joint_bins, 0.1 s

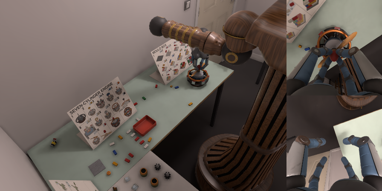R joints 77 67 -105 120 62 -90 7, 529 -360 928, 0 0 -100, 77 64 0, 83, tips 0 -51 178, 52 0 179, 0 51 178, -52 0 179. L joints 21 93 -116 113 82 -64 -160, 535 -8 956, 0 0 -100, 28 -96 0, 22, tips 0 21 179, 21 0 178, 0 -21 178, -20 0 178. Torso joints 442. Base. Camera -408 981 1965, 64 -32 -70, -52 -85 -9

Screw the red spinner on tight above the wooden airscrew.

128 127 127 127 127 129 128 108 128 128 128 128 128 128 128 128 128 128 128 128 128 127 127 128 126 129 132 29 128 131 129 132 128 130 128 124 130 124 128 130 131 128 128 128
